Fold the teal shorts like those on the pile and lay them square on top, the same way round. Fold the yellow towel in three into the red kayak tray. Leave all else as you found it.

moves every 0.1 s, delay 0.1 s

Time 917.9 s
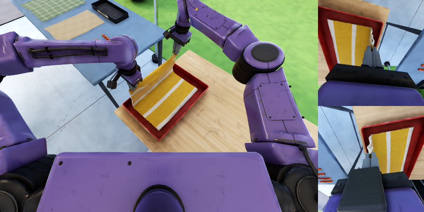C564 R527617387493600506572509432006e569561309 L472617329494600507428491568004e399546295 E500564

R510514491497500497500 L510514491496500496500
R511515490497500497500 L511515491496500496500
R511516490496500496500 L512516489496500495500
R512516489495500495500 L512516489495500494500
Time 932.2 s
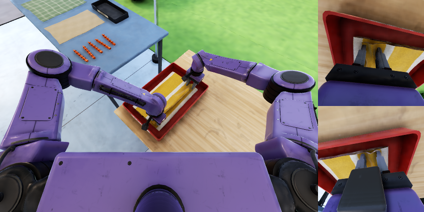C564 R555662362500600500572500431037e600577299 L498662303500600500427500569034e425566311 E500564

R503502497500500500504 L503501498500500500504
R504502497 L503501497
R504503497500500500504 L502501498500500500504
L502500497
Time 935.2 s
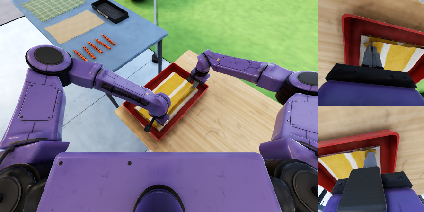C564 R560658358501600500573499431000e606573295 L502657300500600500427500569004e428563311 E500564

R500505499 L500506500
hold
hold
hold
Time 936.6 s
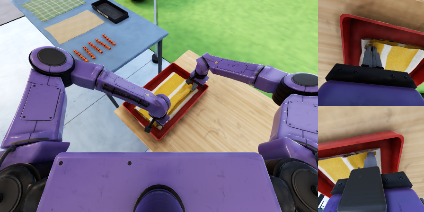C564 R560662358501600500573499431000e606575295 L502659300500600500427500569004e429564311 E500564

hold
hold
hold
R500504499
hold
R500503500
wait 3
L499499501
L499497502
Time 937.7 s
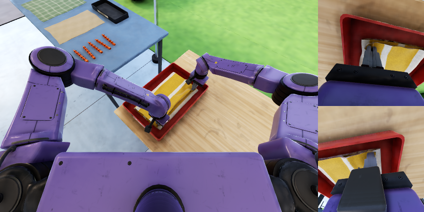C564 R560662358501600500573499431000e605575296 L502659300500600500427500569004e429564311 E500564

L497495502
L497493502
L496492502
L496492502
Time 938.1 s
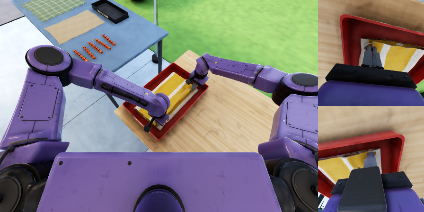C564 R560662358501600500573499431000e605575296 L501657300500600500427500569004e428563311 E500564

L497493501e492498499
L497494500e492499499
L498495499e494499499
L497495499
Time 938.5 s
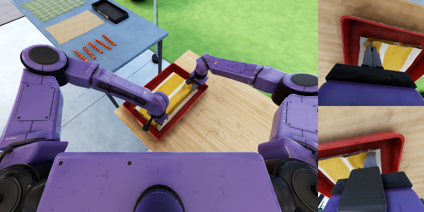C564 R560663358501600500573499431000e605576296 L500655300500600500427500569004e426562311 E500564

R501503499 L498495499
L497496499
L498497499
L498497499
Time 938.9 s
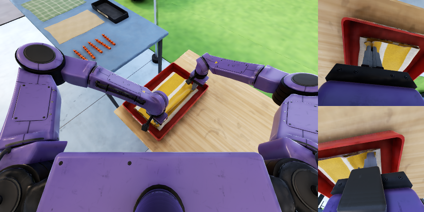C564 R560662358501600500573499431000e606575295 L499653300500600500427500569004e425560310 E500564

hold
L499498499
hold
hold
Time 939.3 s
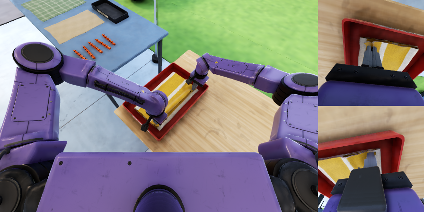C564 R560662358501600500573500431000e606575295 L499652300500600500427500569004e425560310 E500564

hold
L500502501
L500504501
L500508501
L500510501
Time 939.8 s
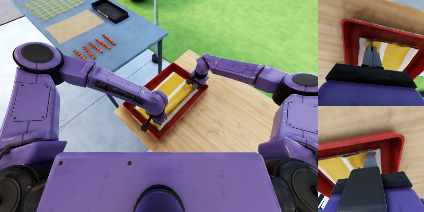C564 R560662358500600500573500431000e606575295 L499653300500600500427500569004e425560310 E500564

L501512502
L501513502
L501512502
L500509501500500500505
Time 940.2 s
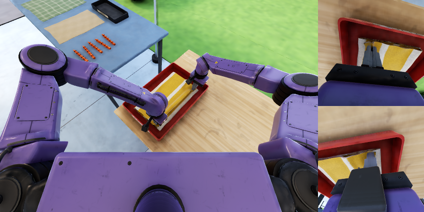C564 R560662358501600500573500431000e606575295 L499657300500600500427500569004e426562311 E500564

L500505501
hold
hold
L501501500500500500510
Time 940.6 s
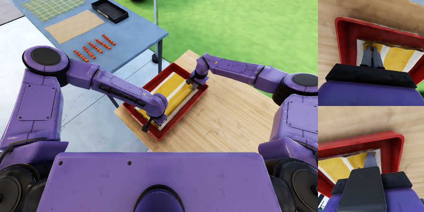C564 R560662358501600500573500431000e606575295 L499658300500600500427500569008e426563311 E500564

hold
L501500500499500500508
L501500499
L502499499
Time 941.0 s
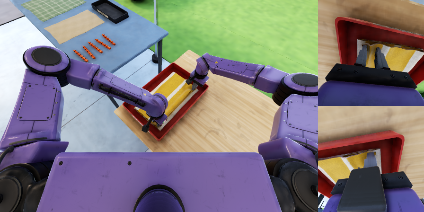C564 R560662358501600500573500431000e606575295 L499658300500600500427500569026e426563311 E500564

L503498498500500500500
L503496498e502501500
L504492497
L504489496
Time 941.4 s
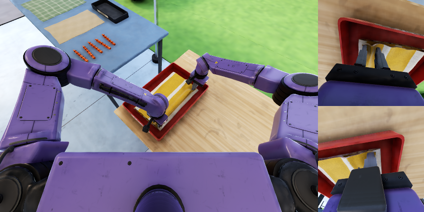C564 R560662358501600500573500431000e606575295 L500658299500600499427500569026e427563311 E500564

L505486496
L505486496
L504488497
L503491498
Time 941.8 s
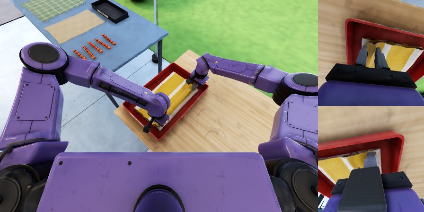C564 R560662358501600500573500431000e606575295 L501653298500600500427500569026e427561311 E500564

L502494499
hold
hold
L500500500
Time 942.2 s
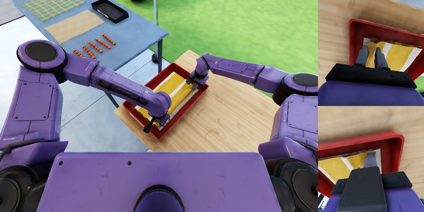C564 R560662358501600500573500431000e606575295 L502651297500600500427500569026e428559311 E500564

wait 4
L500501501
hold
hold
L501500501500500500492
L502500500500500500484
L503501500
